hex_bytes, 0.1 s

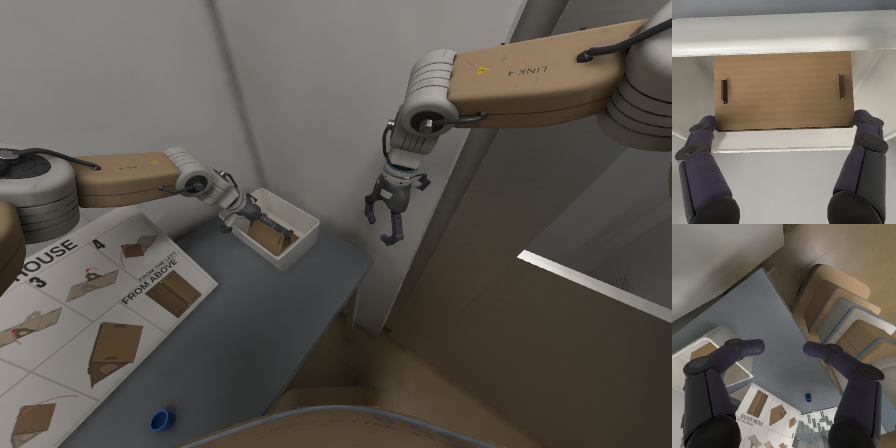R 95 391 343, -13 99 -5, 35 0 -94, 40, tips 0 -29 130, 0 28 130. L -213 515 492, 28 88 37, -80 0 60, 126, tips 0 86 139, 0 -85 140. Base. Camera 607, 0 73 68, 100 0 0

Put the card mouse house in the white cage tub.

800800800800800800AE78008008008008008008087F880E800800800000800800800800800800800800800
